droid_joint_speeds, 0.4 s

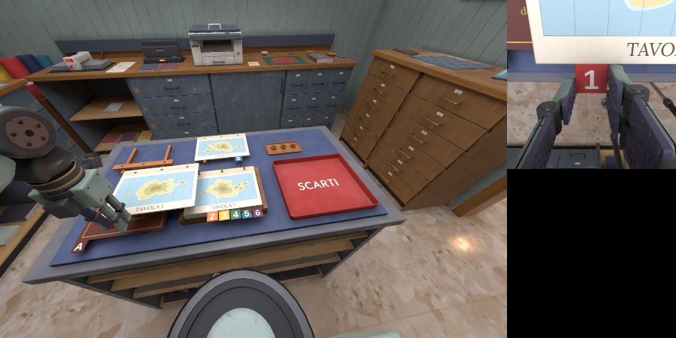R joints -111 106 69 119 65 100 -13, 482 284 979, -1 -1 -100, 0 -100 1, 29. Torso joints 619. Base. Camera 236 -13 1351, 70 -11 -71, -16 -99 0

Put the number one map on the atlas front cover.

[-0.05, 0.02, 0.27, -0.49, 0.16, -0.07, 0.63, 0.84, -0.002, 0.000, 0.000, 0.000]
